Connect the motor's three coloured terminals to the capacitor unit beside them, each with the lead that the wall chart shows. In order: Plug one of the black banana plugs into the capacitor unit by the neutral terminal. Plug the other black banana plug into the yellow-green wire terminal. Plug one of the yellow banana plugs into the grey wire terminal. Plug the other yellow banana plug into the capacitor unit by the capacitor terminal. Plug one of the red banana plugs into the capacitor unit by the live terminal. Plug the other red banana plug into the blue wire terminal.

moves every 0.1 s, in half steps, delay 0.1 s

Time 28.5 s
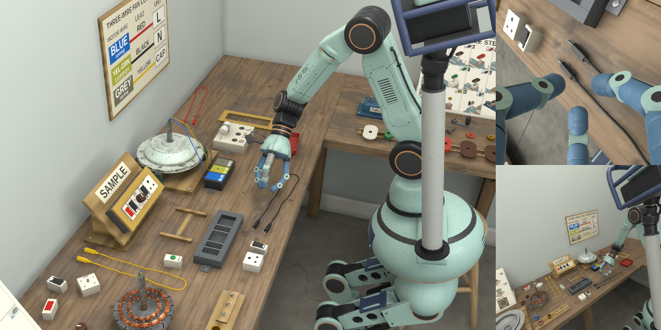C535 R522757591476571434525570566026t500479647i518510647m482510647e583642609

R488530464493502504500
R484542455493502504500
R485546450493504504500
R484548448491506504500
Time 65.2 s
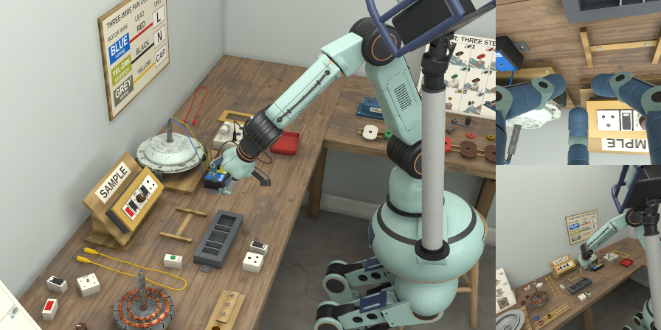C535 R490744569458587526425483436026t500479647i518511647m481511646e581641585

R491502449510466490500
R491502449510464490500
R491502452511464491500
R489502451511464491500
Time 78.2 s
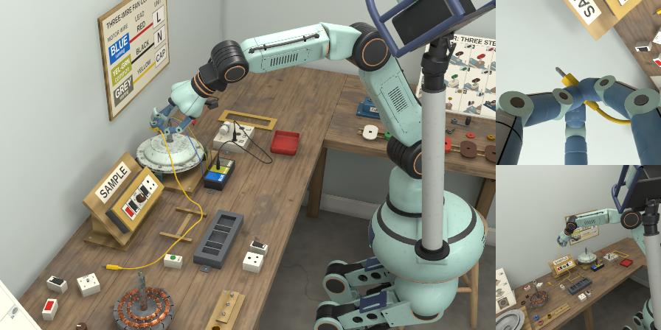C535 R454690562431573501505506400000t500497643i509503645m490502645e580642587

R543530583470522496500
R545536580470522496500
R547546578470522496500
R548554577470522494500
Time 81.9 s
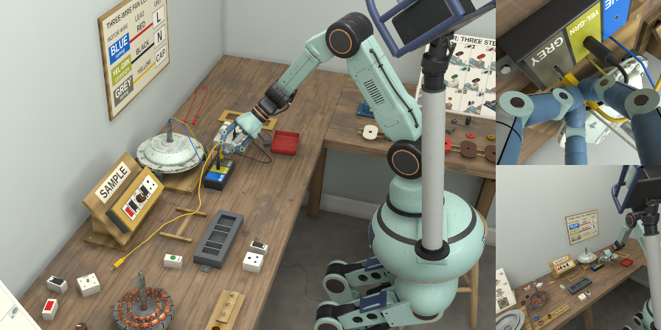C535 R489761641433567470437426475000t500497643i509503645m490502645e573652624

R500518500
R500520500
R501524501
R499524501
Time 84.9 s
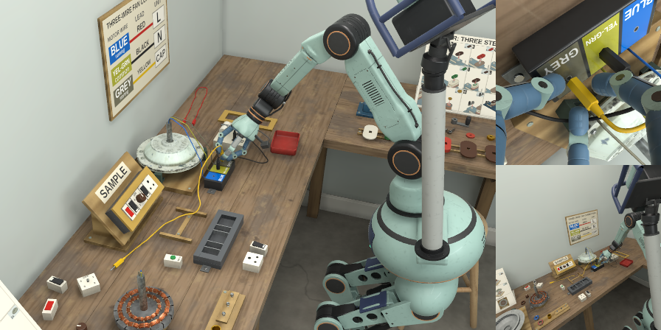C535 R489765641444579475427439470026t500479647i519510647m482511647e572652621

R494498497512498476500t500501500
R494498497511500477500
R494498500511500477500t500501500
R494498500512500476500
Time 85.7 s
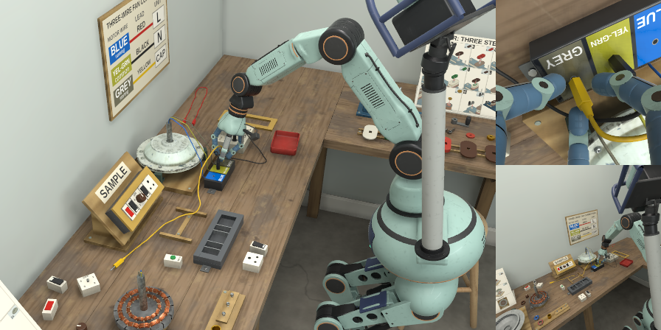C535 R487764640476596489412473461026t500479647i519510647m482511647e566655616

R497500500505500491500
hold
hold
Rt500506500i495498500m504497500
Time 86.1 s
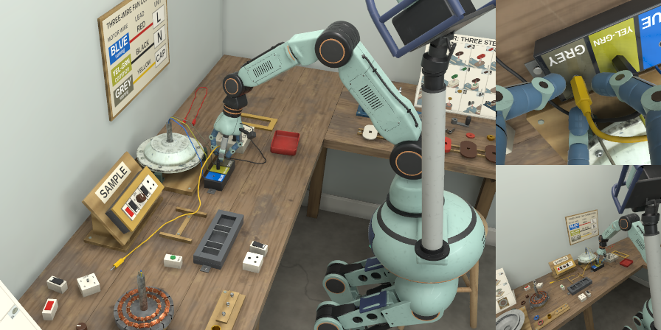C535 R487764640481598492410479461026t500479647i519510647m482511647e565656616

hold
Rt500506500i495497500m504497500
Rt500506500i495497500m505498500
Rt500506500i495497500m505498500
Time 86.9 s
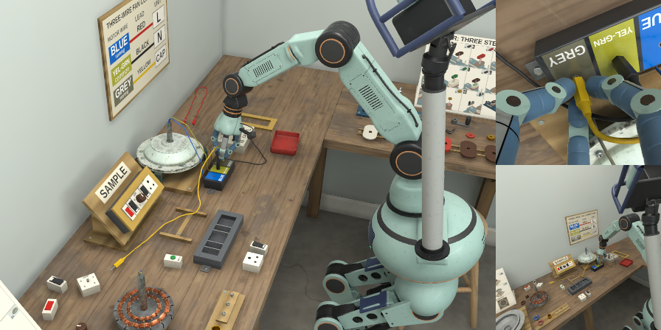C535 R487764640481598492410479461010t500488647i514508647m491505647e565655616

Rt500509497i491494496m507496496
Rt500519491i479488487m518490486
Rt500522488i474485482m523487480
hold
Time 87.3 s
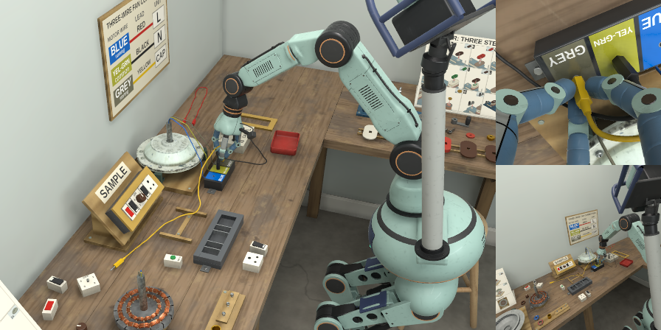C535 R487764640481598492410479460006t500490647i513508647m493504646e565656616

Rm522487482
hold
hold
R500504500t500521487i473484481m523487481
R500512500t500523485i471483477m526485477
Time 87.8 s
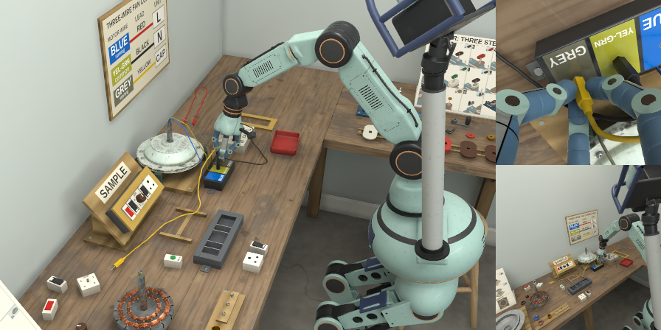C535 R487765640481598492410479460005t500490646i513508647m494504646e565656616

R500516500t500525483i468481474m528483474
R499520499t500526483i467480473m529483473
R499524499
R500526497m528485475
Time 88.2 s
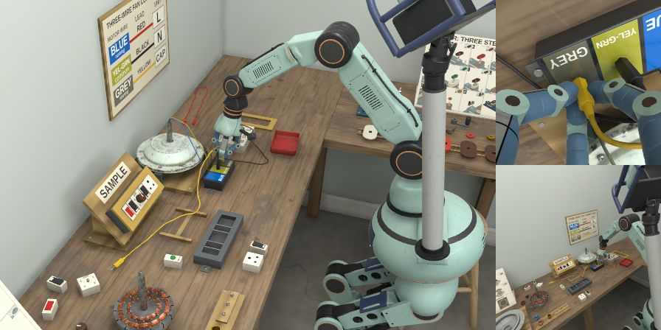C535 R487766641480598492411479460003t500492645i509511646m494502644e565656616

hold
hold
R500510497
R500506497499500499500
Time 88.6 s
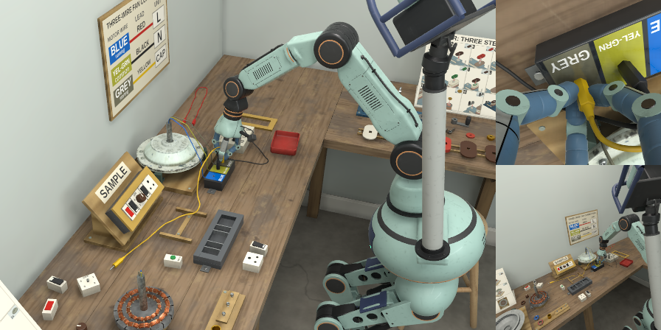C535 R487767641480598492411479460002t500492645i508512646m494501644e564656616

R499506499
hold
R500506497
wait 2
R500502497
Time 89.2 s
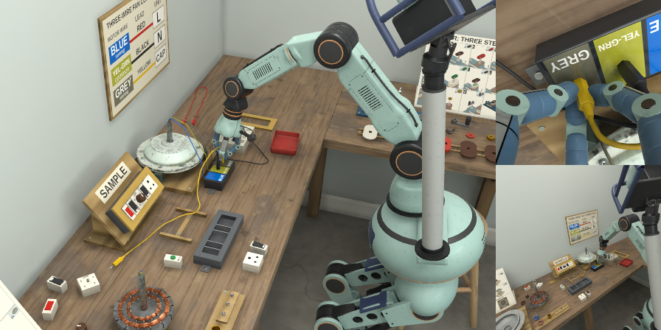C535 R487767641481598492411479460003t500492645i508512646m494501644e564657617

R499498499
R499498499
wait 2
R500508497
R500516497
R500516497
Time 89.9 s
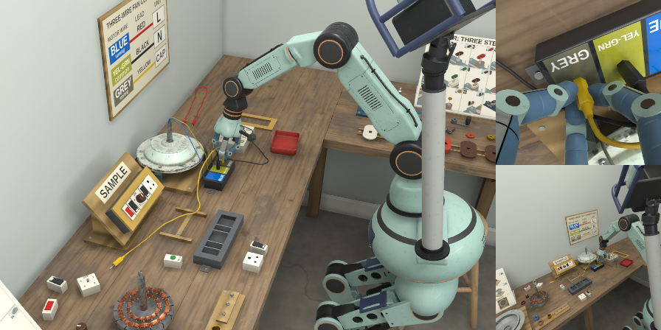C535 R487767641481598492411479460003t500492645i508511646m494501644e564657617

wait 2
Rt500524484i472477475m528486476
Rt500516490i480481483m520491485
Rt500500498i496491495m503501497
Rt500489501i509498500m489509502
Rt500487502i510501501m487510503
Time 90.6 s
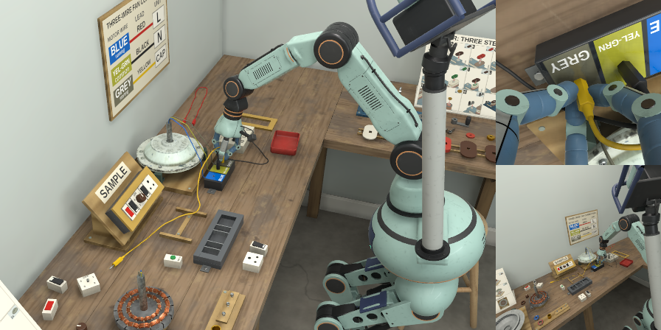C535 R487767640481598492411479460005t500490645i508511645m493501644e564657617

Rt500487502i511501502m487511503
R501510499t500487503i511501502m490508502
Rt500487504i512500503m496503501
Rt500487505i512500503m500500501
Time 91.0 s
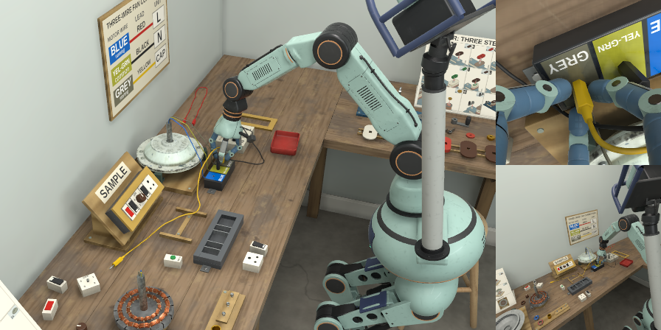C535 R487768640480598491411479461022t500484643i513510645m480513647e564657617

Rt500486505i512501503m502498500
Ri509503502m502498500
Rt500485506i506504502
Rt500484506i503503501
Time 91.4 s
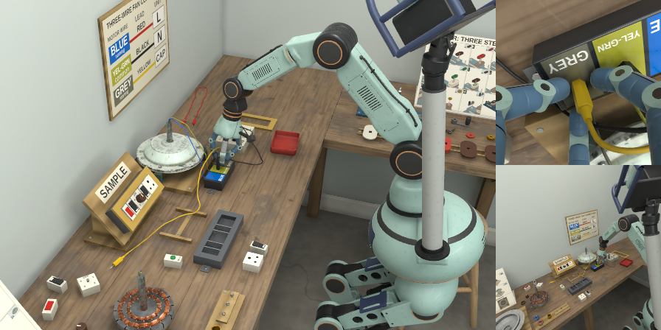C535 R487768640481598492411479460027t500483644i524508647m481511647e564657617

R504510499500500500500t500483506i501503501
R509506503496500507500t500483506i500503500
R516502504492500514500t500482506i498503500
R521496507489500520500t500482506i497503500
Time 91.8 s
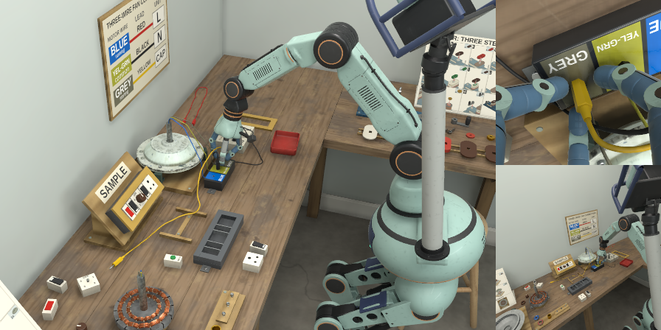C535 R487767640477597490412475460029t500481645i525510648m482511647e566655617

R526494508486500526500i495501499
R524490509486500529500i495499499
R524488509486500529500t500490503
R524486509486500529500t500494502
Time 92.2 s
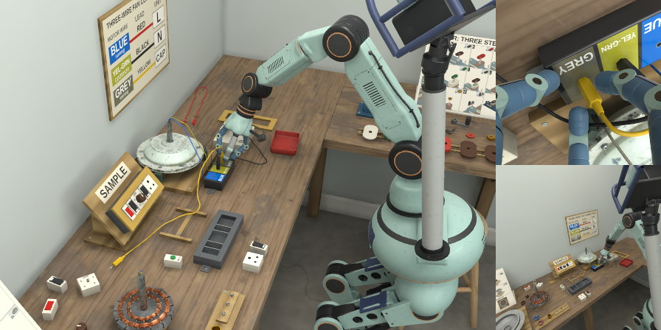C535 R491764642459589482418455464033t500470649i520511647m482511647e573651619

R527478504488502527500t500501500
R536452485489510517500t500511497
R546432461487516504500t500512497
R543424438486522497500t500509497
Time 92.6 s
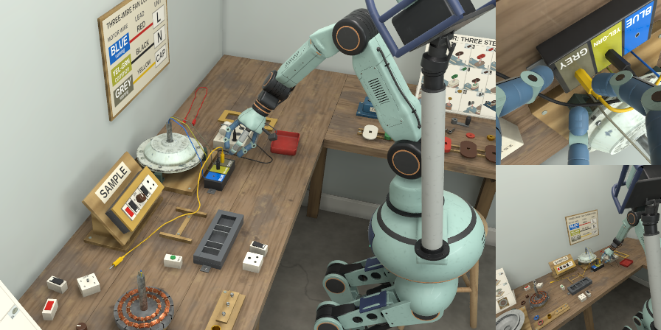C535 R498756641445580477425440472031t500473649i519511647m482511647e583643615

R530432426486524495500
R505454414484528493500
R480476403481530493500
R461492402481528493500
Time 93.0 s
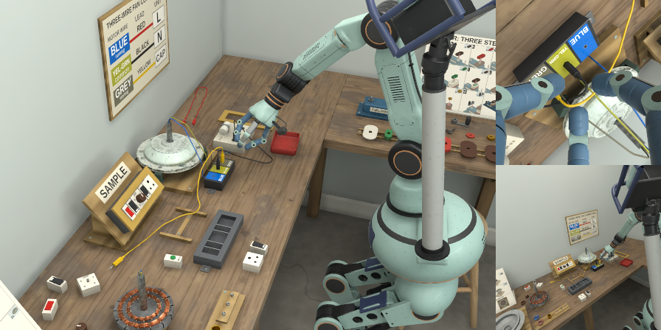C535 R502743624443580479419441495027t500479647i519511647m482511647e594636603

R454500400481528493500
R451504401482528496500
R453504402483528498500
R453504399482528496500
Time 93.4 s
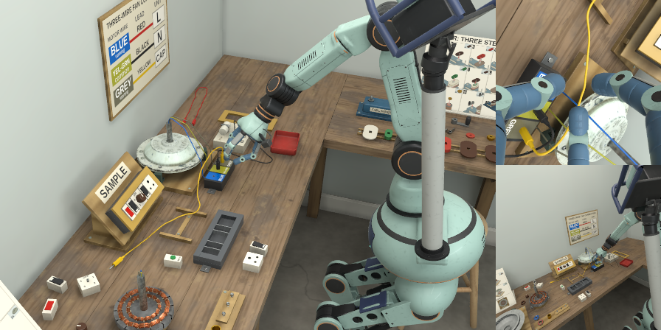C535 R493744602442579481419446521027t500479647i519511647m482511647e592636599

R454504403482528496500
R457504412484526496500
R460504420486522497500
R463502429487520499500
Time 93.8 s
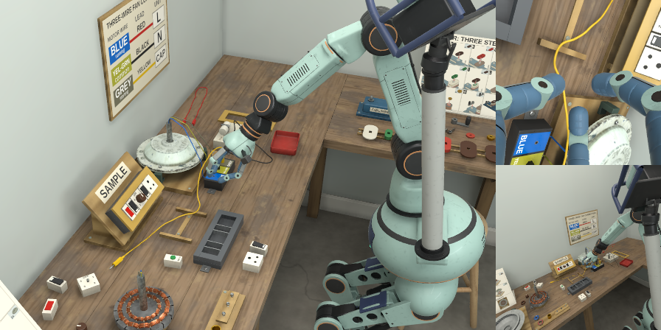C535 R483745581441579483423452543027t500479647i519511647m482511647e585639596

R468500436487520499500
R472498440487518499500
R472502440489518497500
R469502437490520499500
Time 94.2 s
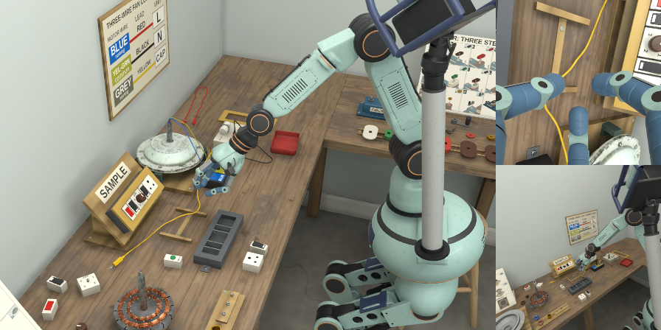C535 R476745567440578484430458557027t500479647i519511647m482511647e579642591

R466502431489520500500
R463504429486522500500
R452508420484526499500
R442514419482528499500
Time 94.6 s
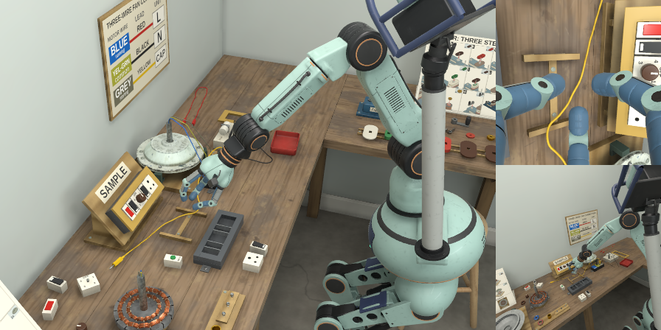C535 R469746552439578486439465571027t500479647i519511647m482511647e571647584

R435524426482526499500
R428530436483524500500
R425536451483524500500
R423540459484522499500
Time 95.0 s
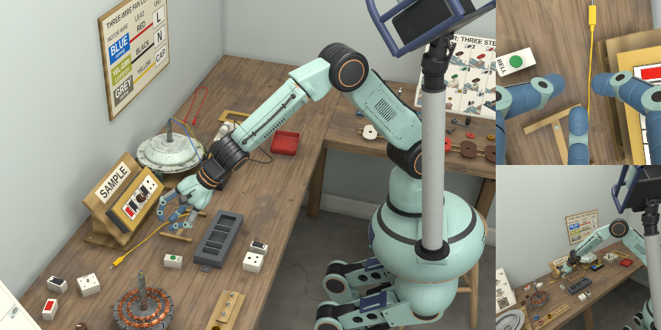C535 R454751536438578488454476585027t500479647i519511647m482511647e558660575

R421540461486520500500
R427538466487518502500
R443532476490514502500
R460522484493510502500
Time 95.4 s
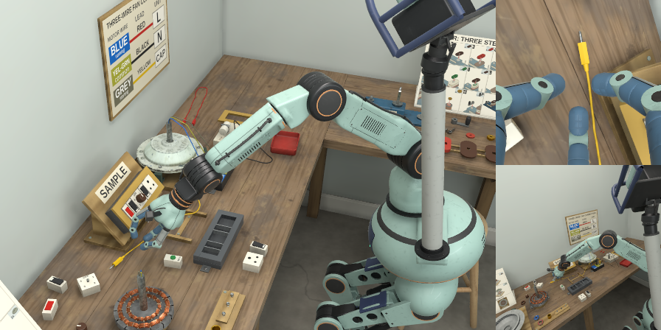C535 R438760527437577490466485593027t500479647i519511647m482511647e548676568

R479510493496506501500
hold
hold
hold
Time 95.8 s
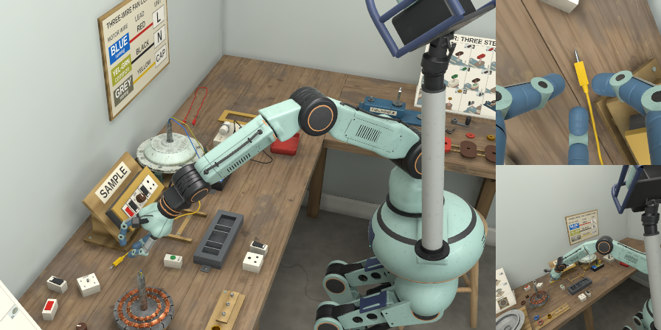C535 R435762526437577490470487595027t500479647i519511647m482511647e546679567

hold
R489504503499508501500
R477510503496518501500
R469514503494522503500
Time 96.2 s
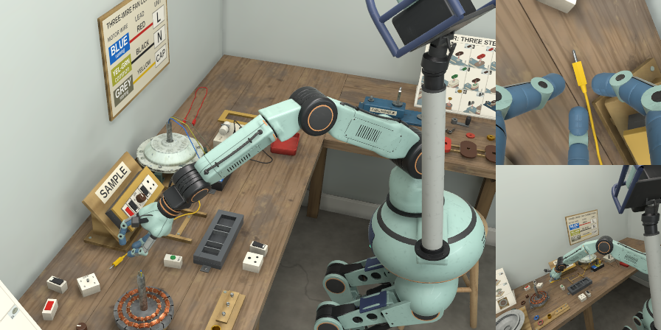C535 R433762526436576492474488596027t500479647i519511647m482511647e545682566

R465516505494524506500
R465516505494526506500
R465516505494526506500
R465518505496524507500
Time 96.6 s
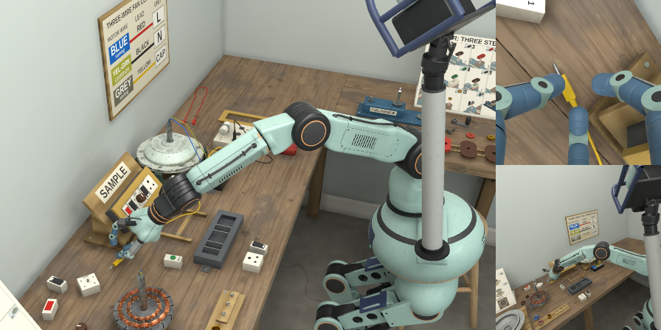C535 R425766527433575501493492599027t500479647i519511647m482511647e541693562

R468520505496522507500
R477524503497516506500
R489528503
R503522500499502501500
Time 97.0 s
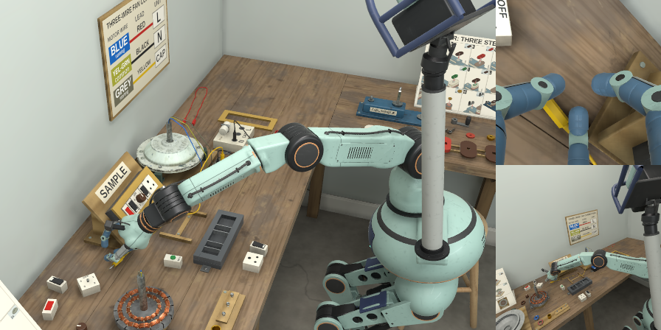C535 R420771528432572508507495600027t500479647i519511647m482511647e538705559

R514512494
R524508490
R528504488m497498500
R529502487
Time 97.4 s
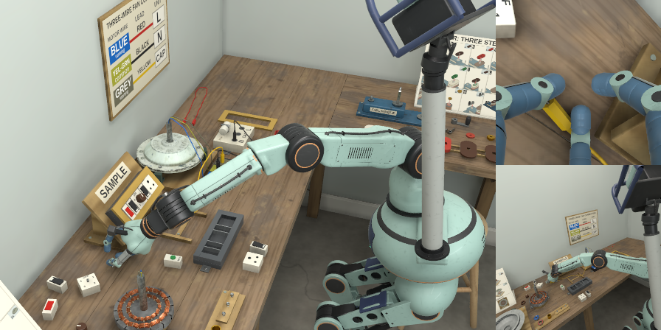C535 R423773527431572508507496600025t500479647i519511647m485512646e540699559

R528500488m495498501
R521490493494502500500m496499501
R511480497486504497500m496500501
R506476500479504496500m498501501
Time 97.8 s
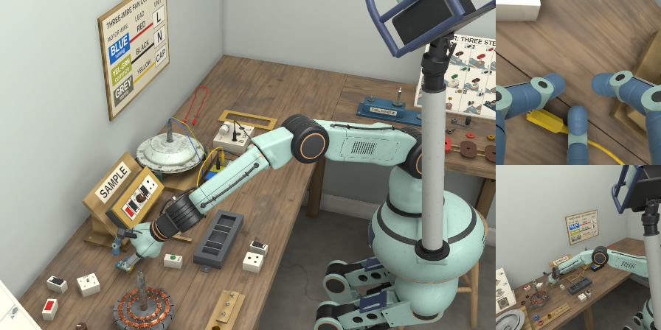C535 R428772525431572506508499600026t500479647i519511647m481509647e542692560

R503476503476506496500m501501500
R503486503472508495500
R503498500467508494500
R503502500466508492500
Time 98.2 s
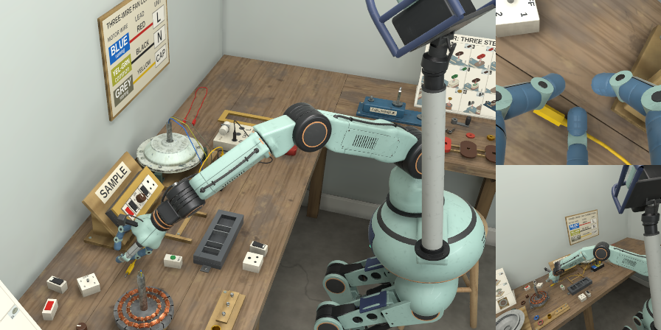C535 R429768525434575495513518597027t500479647i519511647m481510647e543688564

R504502501467508491500
R506502500469508492500
R506504500467510491500
R506502503466510489500
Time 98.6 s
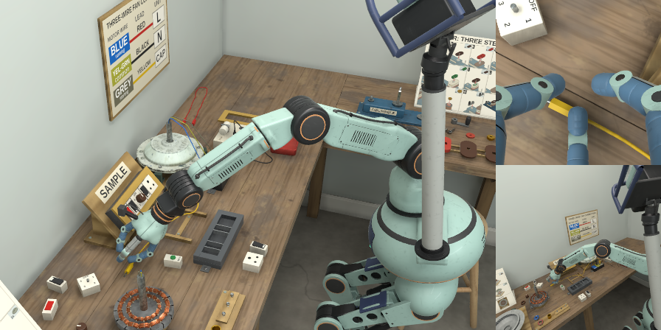C535 R430769525438576481522540589027t500479647i519511647m481510647e542686569

R504500501467508491500
R506502500469508489500
R504504499467508488500
R504502499469508486500
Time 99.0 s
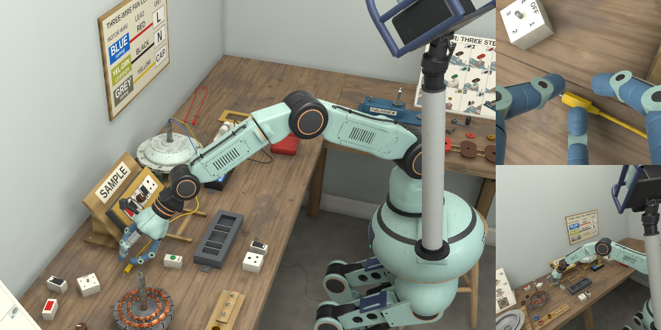C535 R431769525442575467532558575027t500479647i519511647m481510647e541685573

R503502500469508486500
R504504501469508486500
R504504504469508486500i501503500
R501502504473506488500i502504501
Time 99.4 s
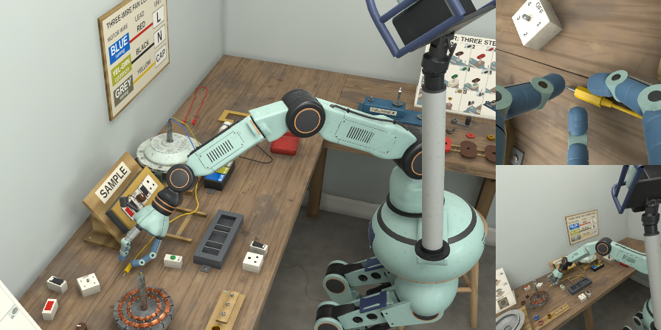C535 R433769524447571455542569559025t500479647i516508646m481510647e540686576

R500500503480504492500
hold
R501500499496500499500i500499500
Ri500499500
